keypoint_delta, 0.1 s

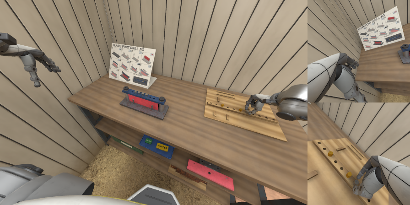R 577 467 417, 0 100 0, 15 0 99, 12, tips 15 30 134, 16 69 135, 7 47 80, -11 44 71. L -459 227 401, 0 100 0, 12 0 -99, 104, tips 9 10 133, 25 -112 135, 6 -113 135, -11 -113 131. Base. Camera 511, 0 69 72, 100 0 0

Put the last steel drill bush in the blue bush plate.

R500503500501501505499501495t500503500i500495500m500499499r500499499 L500500500 B500500500
